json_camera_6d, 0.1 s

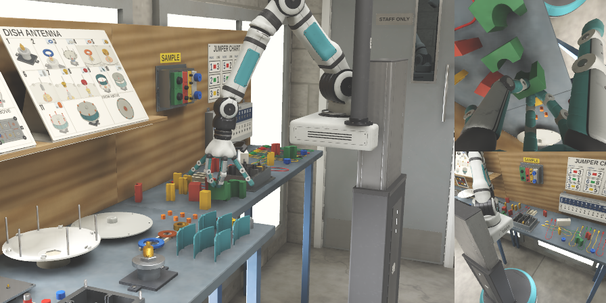R -33 104 1881, -12 98 14, -29 11 -95, 15, tips 0 -15 147, 109 -36 133, 9 13 146, -8 13 147, -109 -35 133. Base. Camera 540, 0 -98 -19
{"arm": {"position": [-0.033, 0.104, 1.881], "rotation": [0.951, 0.153, -0.270, -0.288, 0.106, -0.952], "gripper": 0.015, "thumb": [0.000, -0.015, 0.147], "index": [0.109, -0.036, 0.133], "middle": [0.009, 0.013, 0.146], "ring": [-0.008, 0.013, 0.147], "little": [-0.109, -0.035, 0.133]}, "base": [0.000, 0.000, 0.000]}

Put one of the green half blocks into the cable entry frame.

{"arm": {"position": [-0.032, 0.064, 1.874], "rotation": [0.951, 0.153, -0.270, -0.288, 0.107, -0.952], "gripper": 0.000, "thumb": [0.000, -0.010, 0.144], "index": [0.105, -0.034, 0.136], "middle": [0.008, 0.011, 0.145], "ring": [-0.006, 0.008, 0.145], "little": [-0.106, -0.035, 0.135]}, "base": [0.000, 0.000, 0.000]}
